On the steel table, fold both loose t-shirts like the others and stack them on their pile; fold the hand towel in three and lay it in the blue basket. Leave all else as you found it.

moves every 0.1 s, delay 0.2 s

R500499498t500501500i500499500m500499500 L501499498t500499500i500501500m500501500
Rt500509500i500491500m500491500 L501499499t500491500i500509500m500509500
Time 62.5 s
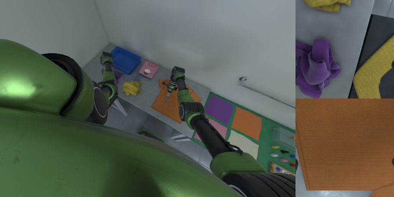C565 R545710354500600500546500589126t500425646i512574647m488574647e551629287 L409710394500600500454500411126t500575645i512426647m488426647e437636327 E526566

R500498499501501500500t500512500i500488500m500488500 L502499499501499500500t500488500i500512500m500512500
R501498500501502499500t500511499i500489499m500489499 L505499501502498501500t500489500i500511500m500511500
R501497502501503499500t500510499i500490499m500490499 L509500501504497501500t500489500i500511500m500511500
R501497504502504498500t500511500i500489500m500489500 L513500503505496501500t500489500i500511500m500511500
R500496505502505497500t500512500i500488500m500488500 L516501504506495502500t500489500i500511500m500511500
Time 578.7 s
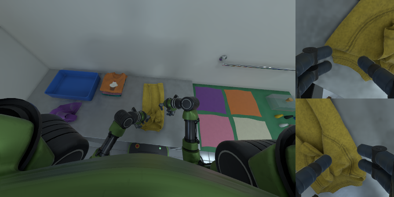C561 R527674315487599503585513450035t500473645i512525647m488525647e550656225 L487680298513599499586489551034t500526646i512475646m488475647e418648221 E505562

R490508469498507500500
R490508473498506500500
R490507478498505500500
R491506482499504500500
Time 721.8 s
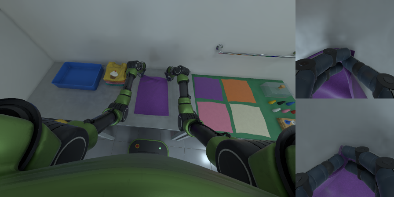C561 R544686400498597525561521424000t500491645i512504646m488506647e552645286 L485685412503598522563482575000t500505645i512499645m488491647e452642302 E505562

R499485490501501499500 L498481487503500500500
R499483488501502499500 L498479484503500500500
R499482485502502500500 L497479481503501500500
R498483482503502499500 L497479478504501500500
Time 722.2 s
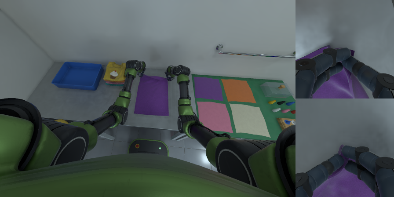C561 R544681397499596526560522423000t500491645i512504646m488506647e552647283 L484679408503597525564479574000t500505645i512499645m488491647e451645298 E505562

R498484480505502499500 L496481474506501500500
R497486476506503498500 L497483470507501500500
R497486473508503498500 L496485467508501500500
R497488471508503498500 L496487465509501500500
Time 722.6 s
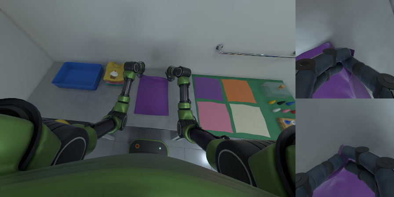C561 R543675391501595531558525423000t500491645i512504646m488506646e551650276 L483673400504595531565474572000t500505645i512499645m488491647e450649290 E505562

R497491470509502498500 L496489464509501500500m500515494
R498495470509502498500 L497494463509501500500
R498500469508501499500 L497500464508501499500
R498505469508501499500 L497507464508500499500
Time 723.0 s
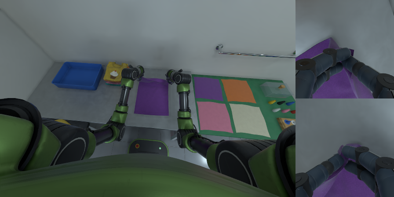C561 R542672381504591541556532424000t500491645i512504646m488506646e550654263 L482669389504591541565467568000t500505645i512499645m488491647e447654276 E505562

R497510469508501499500 L496513465508500499500
R497514469508500499500 L496517465508500499500
R497516470508500499500 L496520466508500499500
R498517472507500499500 L497520469507500499500
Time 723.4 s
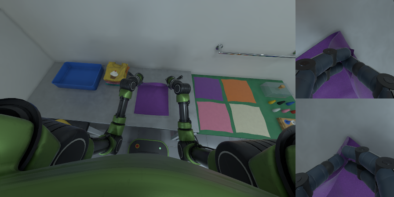C561 R541675371506587549556538426000t500491645i512504646m488506646e550657248 L480672377506587549565459564000t500505645i512499645m488491647e442657259 E505562

R498517475506500499500 L497520471506500500500
R498516477505500500500 L498518475505500500500
R498515480505500500500 L498518477505500500500
R499514482504500500500 L498516480504500500500
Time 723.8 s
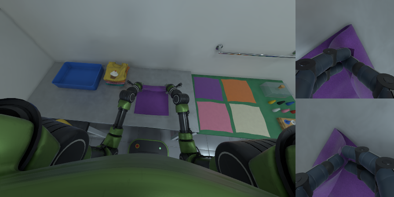C561 R540680364506583555557542429000t500491645i512504646m488505646e550657238 L480678369506583555565455561000t500505645i512499645m488491647e439657248 E505562

R499513485504500500500 L498515482504500500500
R500511487503500499500 L498513486
R500509489 L498511488503500500500
R500507492502500500500 L499509491
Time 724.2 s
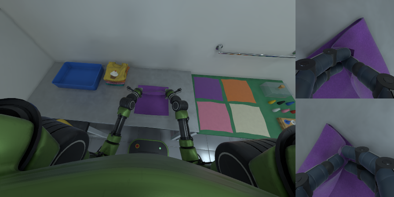C561 R539685358507580559557546432000t500491645i512504646m488505646e551656227 L479685362506580559565451559000t500505645i512499645m488491647e435656237 E505562

R499506494502500500500 L499507493502500499500
R499504496 L500505495
R499503496 L499504496
hold
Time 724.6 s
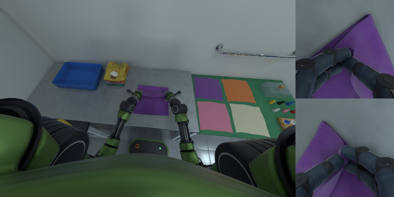C561 R539687356507579561557547433000t500491645i512504646m488505646e551656224 L478687359507579561564450558000t500505645i512499645m488491647e433655234 E505562

hold
hold
R500500498499500500500 L500499498499500500500
R500500497498500500500 L500500497498500501500
R500500495496500500500 L499500496496500501500
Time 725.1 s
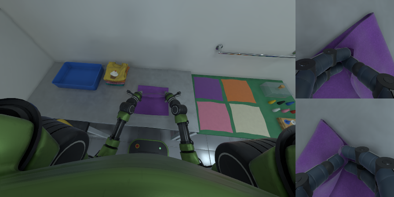C561 R539688355507579561557547433000t500491645i512504646m488505646e552655224 L478688359507579561564450558000t500505645i512499645m488491647e433655234 E505562

R500500494494500501500 L499501494494500501500
R499501493492500501500 L498501494492500501500
R499501492492500501500 L498501493492500501500
R499501493493500500500 L498501494493500501500
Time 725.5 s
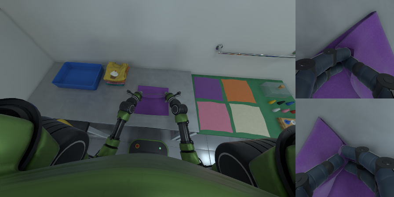C561 R539688354506583556557543430000t500491645i512504646m488505646e551656224 L478689357506583556565454561000t500505645i512499645m488491647e433655234 E505562

R500501494495500500500 L499501495495500500500
hold
hold
hold
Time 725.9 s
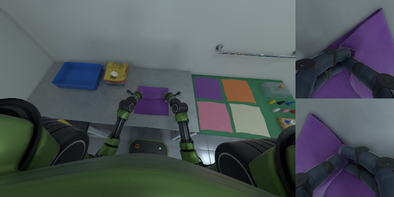C561 R538689351506586550557538427000t500491645i512504646m488505646e551656225 L478689356506586550565459564000t500504645i512499645m488491647e434655235 E505562

L499499499
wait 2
Rt500513493i500490495m500490495 L500499499499500500500t500487493i500506497m500513494
R500499499499500500500t500503497i500501498m500501498 Lt500499497i500495499m500503497
R500499500498500500500t500491500i500513500m500512500 L500499500498500501500t500513500i500484501m500492499
R500498500497500500500t500487501i500516501m500516501 L499499499497500501500t500518501i500481502m500488500
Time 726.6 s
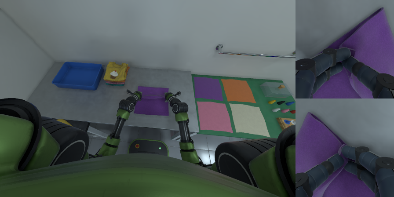C561 R538689351506587549557538427000t500490645i512505646m488506646e551656225 L478689356506587549565459564000t500505645i512498645m488491647e434655236 E505562

R500498500495500501500t500487501i500515501m500515501 L500499499495500501500t500517501m500487500
R500498499494501501500t500493500i500508500m500508500 L500498500494500500500t500509501i500492501m500493501
R500499499492500501500t500498500i500503500m500502500 L500498500493500500500t500502500m500497500
R500499499491500501500 L500499500492500501500
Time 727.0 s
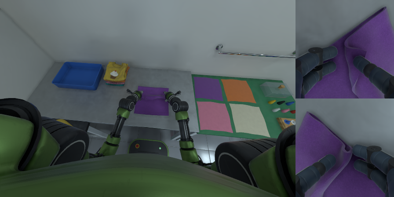C561 R538689352505589545556535425027t500477645i512521647m488522646e551656228 L478689356505589545565463566026t500523645i512480647m488479646e435656238 E505562

R500499500490500501500 L500499499490500501500
R500499498489500501500 L500499498489500501500
R500499496488500501500 L499499496488500501500
R500499493487500501500 L498499493487500501500
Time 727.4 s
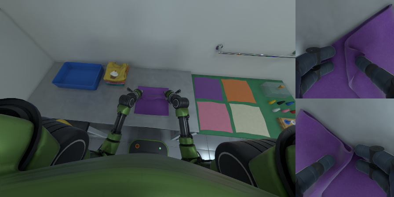C561 R538689351504594535556527422027t500477645i512522647m488521647e551657233 L477689355504594535566471570027t500523645i512479647m488478647e437656243 E505562

R499500488487500501500 L497500488486500502500
R498501482486500501500 L497500484486500502500
R498500478487501501500 L496501480487500501500
R497499475488502501500 L496499478488500501500
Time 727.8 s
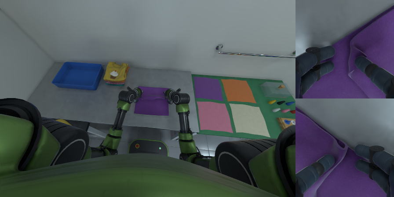C561 R538689347502598520555515418027t500477645i512522647m488521647e550657238 L477689351502598520566484573027t500523645i512479647m488478647e439657247 E505562

R497498473490504501500 L496498475490500501500
R496496471492506501500 L497496473492500501500
R496494470494506501500 L498495471494500501500
R495493469495505501500 L499493470495500500500
